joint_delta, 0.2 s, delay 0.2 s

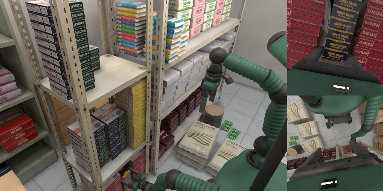R joints -5 0 13 72 0 108 17, 367 -103 887, 0 0 -100, 0 100 0, 110. L joints -1 103 6 61 1 -64 -6, 735 155 276, 98 0 -17, 0 100 0, 87. Torso joints 211. Base. Camera 118 731 1476, 52 -65 -55, -78 -62 0

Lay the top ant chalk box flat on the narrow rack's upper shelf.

L500499500500500501500495
